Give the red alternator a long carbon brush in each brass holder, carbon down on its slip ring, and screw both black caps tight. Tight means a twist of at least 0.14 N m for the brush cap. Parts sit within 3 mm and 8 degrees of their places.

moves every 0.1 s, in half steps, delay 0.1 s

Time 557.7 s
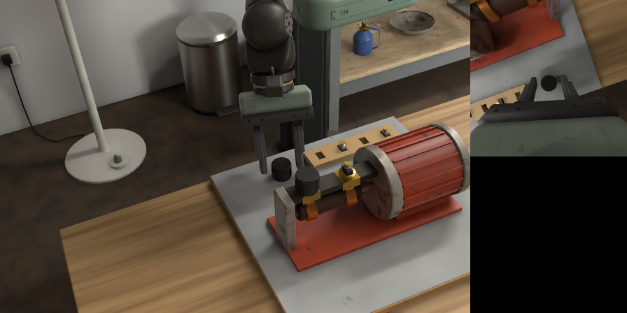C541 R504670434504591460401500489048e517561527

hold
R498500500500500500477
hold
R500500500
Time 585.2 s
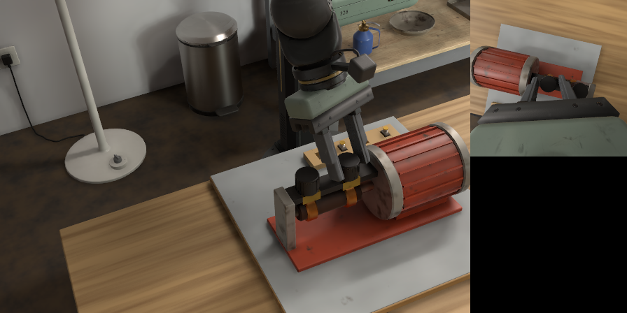C541 R527644405530591472432500427040e520586511

R498502498500508500500
R497502496500552500500
R495502497500592500493
R495504497502610500504
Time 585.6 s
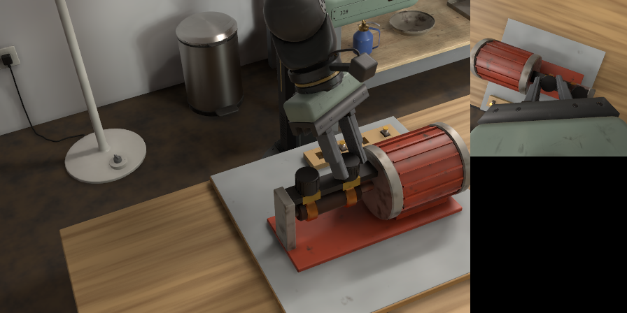C541 R527644405524591466419500441031e523576515

R494504499502612500500
R494504501502612500500
R496504501502610498500
R496504503502612498500
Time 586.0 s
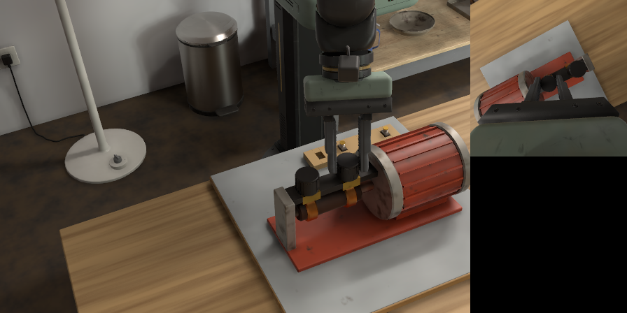C541 R526644405487591461405500532031e543571516

R496504503502614498500
R498502502500602500500
R500502502498576500500
R502502500498540500510
